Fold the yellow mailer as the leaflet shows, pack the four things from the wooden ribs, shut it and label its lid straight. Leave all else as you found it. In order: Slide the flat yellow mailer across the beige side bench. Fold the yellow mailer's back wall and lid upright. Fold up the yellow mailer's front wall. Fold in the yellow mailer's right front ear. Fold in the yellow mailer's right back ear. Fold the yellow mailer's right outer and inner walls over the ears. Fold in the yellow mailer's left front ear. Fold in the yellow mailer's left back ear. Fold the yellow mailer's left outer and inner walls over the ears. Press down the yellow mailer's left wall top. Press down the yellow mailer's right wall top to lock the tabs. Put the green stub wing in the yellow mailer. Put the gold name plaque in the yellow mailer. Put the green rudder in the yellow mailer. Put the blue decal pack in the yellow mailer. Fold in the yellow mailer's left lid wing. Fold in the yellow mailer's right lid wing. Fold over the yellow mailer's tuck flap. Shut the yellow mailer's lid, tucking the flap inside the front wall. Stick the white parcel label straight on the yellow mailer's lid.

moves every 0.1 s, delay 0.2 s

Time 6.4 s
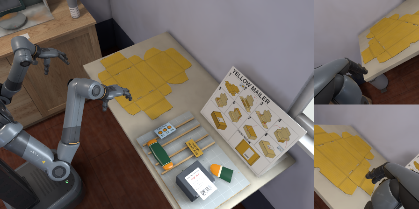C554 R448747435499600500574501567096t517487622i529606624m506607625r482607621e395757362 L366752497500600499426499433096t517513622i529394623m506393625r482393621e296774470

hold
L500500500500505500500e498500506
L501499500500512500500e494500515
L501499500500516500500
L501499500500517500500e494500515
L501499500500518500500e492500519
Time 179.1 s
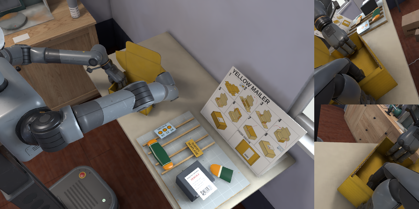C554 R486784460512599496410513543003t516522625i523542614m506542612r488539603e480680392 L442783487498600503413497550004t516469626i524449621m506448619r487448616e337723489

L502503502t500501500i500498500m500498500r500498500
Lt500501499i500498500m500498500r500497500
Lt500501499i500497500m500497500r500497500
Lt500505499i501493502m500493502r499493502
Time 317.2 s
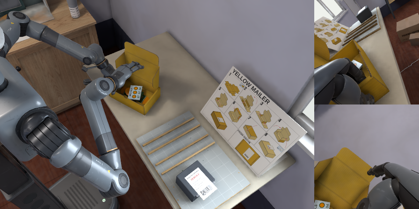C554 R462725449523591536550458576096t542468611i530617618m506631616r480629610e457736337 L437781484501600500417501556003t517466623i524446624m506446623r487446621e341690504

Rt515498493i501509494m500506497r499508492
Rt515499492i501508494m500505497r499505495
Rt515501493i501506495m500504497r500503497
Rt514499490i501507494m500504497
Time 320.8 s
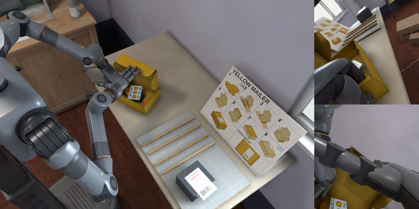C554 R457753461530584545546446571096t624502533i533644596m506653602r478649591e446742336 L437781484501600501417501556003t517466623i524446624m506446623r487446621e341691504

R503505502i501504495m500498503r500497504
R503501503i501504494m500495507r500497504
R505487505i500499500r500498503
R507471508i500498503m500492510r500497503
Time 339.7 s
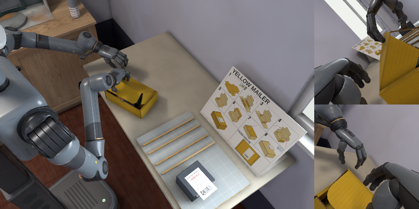C554 R448751466508598518538481591057t516510624i527584625m506583624r484584621e434748356 L446765508546588485421548537047t516486624i526422624m506422625r485421621e327706498

Ri500500499 L527525501496504497500
L528526497498501497500
L523522491499500497500
L516517486500499499500
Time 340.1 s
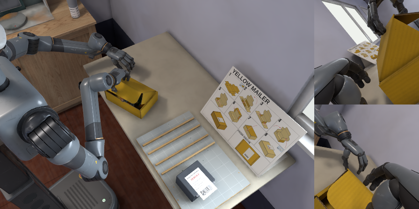C554 R448751466508598517538481591057t517510624i527584625m506583624r484584621e434748356 L455773510546585473426553542047t516486624i526422624m506422625r485421621e345712496

L508509490
Rt499499500
hold
hold
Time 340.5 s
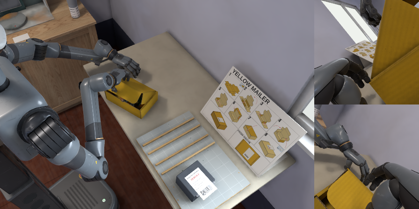C554 R449751466508598517538481591057t517510624i527584624m506583624r484584621e434748356 L461779505547584473427554541047t516486624i526422624m506422625r485421621e354717492

hold
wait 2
L499499500
hold
hold
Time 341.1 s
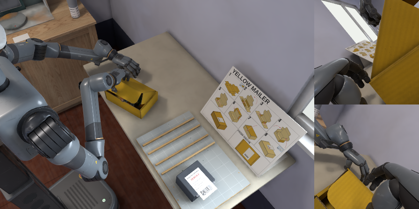C554 R448751466508598517538481591058t517510624i527584624m506583624r484584621e434748356 L461779505547584473427554541047t516486624i526422624m506422625r485421621e353717492

hold
R503505504503500499500i500499500 L496500494
R506511508506500498500t500501500i500499501 L492500489
R507514510t500501500 L493500492
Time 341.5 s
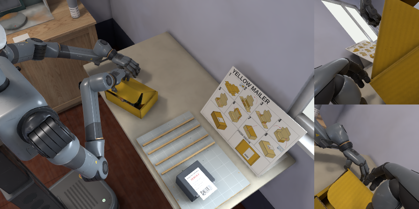C554 R449751466508598518538480590058t517509624i527584624m506583624r484584621e434748356 L460779505547584473427554541047t516486624i526422624m506422625r485421621e353717492

R508515511500499500500
R509515513495499502500 L501500500
R508513513493500503500t500502500i500500499e514494518
R503513506497501501500i500501499r500498500e510497503
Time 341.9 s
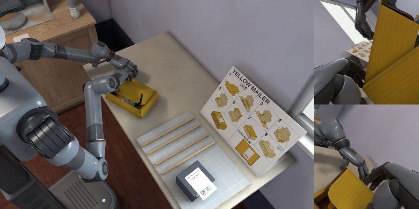C554 R452757470508597521537478590059t517508623i527584625m506583624r484584621e434748355 L458779502547584473427554541047t516486624i526422624m506422625r485421621e348717493

R499515497504500498500t501507500i500499500m500499500r500495500 Li500500501
R495517491507500497500t501509500i500498500m500498500 Li500500501
R494517490508500497500
R496513494t500507500i500496500m500496500
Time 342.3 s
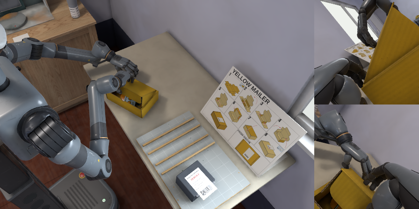C554 R453762472508598520537478590060t517508623i527585625m506584624r484581621e437747356 L458779503547584473427554541047t516486624i526421625m506422625r485421621e349717493

Rt500505500m500496500
hold
hold
R498502498497502501500t500503500i500498500m500498500 Li500500499
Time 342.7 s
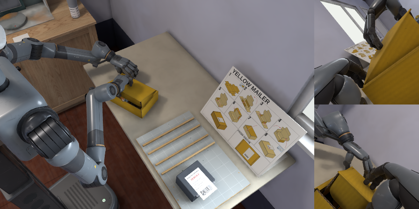C554 R451765470511596526537472588059t517510624i527585625m506586624r485579621e434748350 L458779502547584473427554541047t516486623i526422625m506422625r485421621e349717493

R496501496495504502500t500501500i500501500m500500501
R495501496494505503500t500499500m500501500r500501500
R495501496494505503500t500499500i500501500r500502500
R495501497493505503500t500499500i500501500m500500499r500502500e504498510
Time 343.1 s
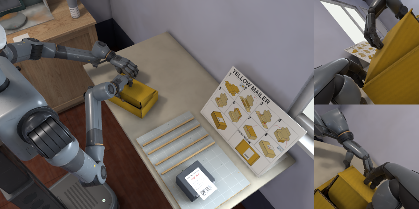C554 R451765469510597522541475588063t517508624i527587624m506588625r484580621e433749351 L458779502547584473427554541047t516486623i526422624m506422625r485421621e349717493

R497502498491504504500t501500500i500502500m500500499r500502500e514496513
R499504500489502506500
R500506501488501507500m500499500e515494519
R500507502490500506500e517493515
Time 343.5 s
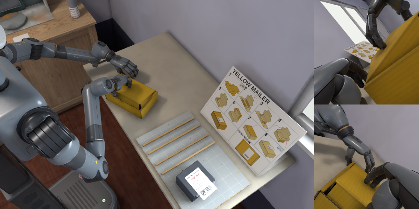C554 R449765468506599511548487587068t517506624i527590624m506591624r484583621e435748355 L458779502547584473427554541047t516486623i526422624m506422625r485421621e349717493

R501510501493500504500m500499501e513494510
R500512500495500503500i500499500m500499501
R500513500496500502500
R500513500
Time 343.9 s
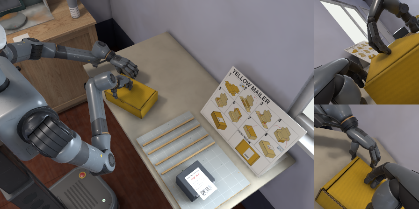C554 R449768468499600499548501588067t517506624i528590624m506590624r484583621e440746361 L458779502547584473427554541047t516486623i526422624m506422625r485421621e349717493

Rm500500502
hold
R500508499
R500492499497500501500m500501502
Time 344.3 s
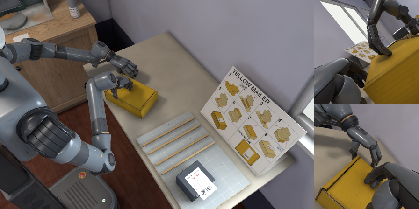C554 R449769468499600499548502587067t517506624i527589624m506589624r484583621e441745362 L458779502547584473427554541047t516486623i526422624m506422625r485421621e349717493

R500473499499500500500m500501502
R500458500502500500500t500499500r500502500
R499457499502500499500m500499499r499506500
R499473499
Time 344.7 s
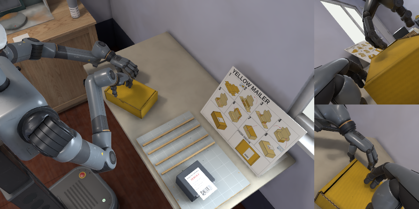C554 R449761468499600498549502587067t517506624i527589624m506590626r484583621e441745363 L458779503547584473427554541047t516486623i526422624m506422625r485421621e348717493

R500491500501500500500m500499499
hold
R501500500500500500500
R500500499
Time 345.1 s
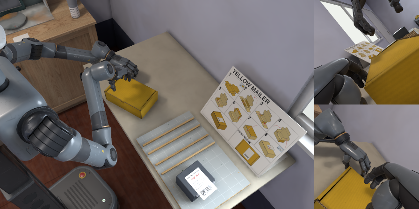C554 R449752468500600500548500587067t517505624i527589624m506589625r484589621e442744366 L458779503547584473427554541047t516486623i526422624m506422625r485421621e348717493

Rt500498500i500502501m500501500r500498500
Rt499492500i501508501m500505500r501483496
Rt500486499i501512500m500512500r503460479
Rt500485498i501511499m500515500r503455456
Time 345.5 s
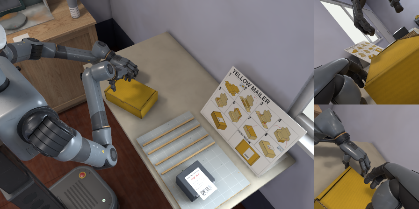C554 R449752468500600500548500587068t517505624i527590625m506589625r484589621e442744366 L458779502547584473427554541047t516486623i526422624m506422625r485421621e349717493

Ri501508499m500513500r502470453
Rt500494499i501505499r500490467
hold
Rr500500495
